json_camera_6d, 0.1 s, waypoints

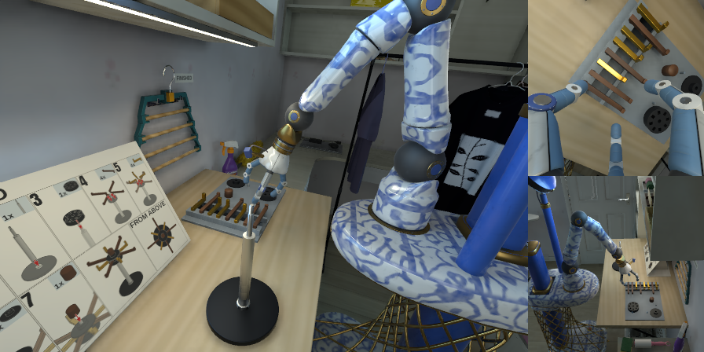R -15 44 741, -43 79 44, 16 -41 90, 91, tips 0 -54 147, 46 27 147, -46 27 147. Base. Camera 1316, 9 -91 -41
{"arm": {"position": [-0.015, 0.044, 0.741], "rotation": [-0.891, -0.452, -0.052, 0.159, -0.415, 0.896], "gripper": 0.091, "thumb": [0.000, -0.054, 0.147], "index": [0.046, 0.027, 0.147], "middle": [-0.046, 0.027, 0.147]}, "base": [0.000, 0.000, 0.000]}

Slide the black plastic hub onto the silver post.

{"arm": {"position": [0.001, 0.028, 0.826], "rotation": [-0.936, -0.351, 0.020, 0.177, -0.421, 0.890], "gripper": 0.092, "thumb": [0.000, -0.054, 0.147], "index": [0.047, 0.027, 0.147], "middle": [-0.047, 0.027, 0.147]}, "base": [0.000, 0.000, 0.000]}
